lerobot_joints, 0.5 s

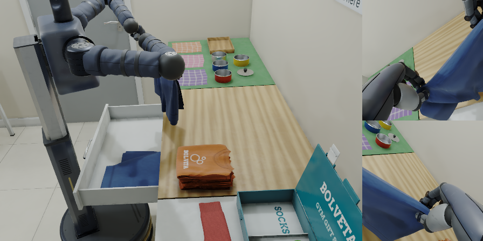R joints 88 41 -93 132 46 -90 90, 463 -107 425, 6 -3 -100, 100 2 6, 4, tips 17 40 123, 22 60 125, 4 59 125, -13 55 123, -28 55 109. L joints 109 42 -115 132 -130 65 -91, 460 97 424, 5 -1 -100, -97 24 -5, 2, tips 18 -43 122, 19 -62 126, 4 -59 125, -13 -55 122, -28 -56 109. Torso joints 824. Base. Camera -16 -1349 1052, 31 77 -55, 91 -40 -5
{"right_j1.pos": 88.5, "right_j2.pos": 41.4, "right_j3.pos": -92.7, "right_j4.pos": 132.0, "right_j5.pos": 46.3, "right_j6.pos": -89.7, "right_j7.pos": 90.2, "right_grip.pos": 4, "right_thumb_x.pos": 16.7, "right_thumb_y.pos": 40.4, "right_thumb_z.pos": 122.6, "right_index_x.pos": 21.9, "right_index_y.pos": 59.9, "right_index_z.pos": 125.5, "right_middle_x.pos": 3.6, "right_middle_y.pos": 58.7, "right_middle_z.pos": 124.6, "right_ring_x.pos": -13.2, "right_ring_y.pos": 55.1, "right_ring_z.pos": 122.7, "right_little_x.pos": -27.8, "right_little_y.pos": 54.9, "right_little_z.pos": 109.3, "left_j1.pos": 108.9, "left_j2.pos": 42.0, "left_j3.pos": -114.8, "left_j4.pos": 132.4, "left_j5.pos": -129.9, "left_j6.pos": 65.4, "left_j7.pos": -90.9, "left_grip.pos": 2, "left_thumb_x.pos": 18.4, "left_thumb_y.pos": -43.5, "left_thumb_z.pos": 121.7, "left_index_x.pos": 19.1, "left_index_y.pos": -61.8, "left_index_z.pos": 125.8, "left_middle_x.pos": 4.3, "left_middle_y.pos": -59.1, "left_middle_z.pos": 124.6, "left_ring_x.pos": -12.7, "left_ring_y.pos": -54.6, "left_ring_z.pos": 122.1, "left_little_x.pos": -28.0, "left_little_y.pos": -56.3, "left_little_z.pos": 109.3, "t1.pos": 824.0, "forward.pos": 0.0, "left.pos": 0.0, "turn_left.pos": 0.0}

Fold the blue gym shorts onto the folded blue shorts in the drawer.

{"right_j1.pos": 88.3, "right_j2.pos": 40.9, "right_j3.pos": -92.6, "right_j4.pos": 132.6, "right_j5.pos": 46.2, "right_j6.pos": -91.2, "right_j7.pos": 91.7, "right_grip.pos": 0, "right_thumb_x.pos": 18.7, "right_thumb_y.pos": 67.7, "right_thumb_z.pos": 108.5, "right_index_x.pos": 20.3, "right_index_y.pos": 42.3, "right_index_z.pos": 118.1, "right_middle_x.pos": 4.3, "right_middle_y.pos": 49.8, "right_middle_z.pos": 120.6, "right_ring_x.pos": -12.7, "right_ring_y.pos": 53.7, "right_ring_z.pos": 121.6, "right_little_x.pos": -27.7, "right_little_y.pos": 54.9, "right_little_z.pos": 109.4, "left_j1.pos": 109.1, "left_j2.pos": 42.6, "left_j3.pos": -114.8, "left_j4.pos": 132.6, "left_j5.pos": -129.7, "left_j6.pos": 64.7, "left_j7.pos": -91.9, "left_grip.pos": 0, "left_thumb_x.pos": 18.8, "left_thumb_y.pos": -68.0, "left_thumb_z.pos": 108.7, "left_index_x.pos": 19.6, "left_index_y.pos": -42.0, "left_index_z.pos": 118.4, "left_middle_x.pos": 4.7, "left_middle_y.pos": -50.8, "left_middle_z.pos": 120.8, "left_ring_x.pos": -12.4, "left_ring_y.pos": -54.5, "left_ring_z.pos": 121.2, "left_little_x.pos": -27.9, "left_little_y.pos": -56.3, "left_little_z.pos": 109.3, "t1.pos": 824.1, "forward.pos": 0.1, "left.pos": 0.0, "turn_left.pos": 0.0}
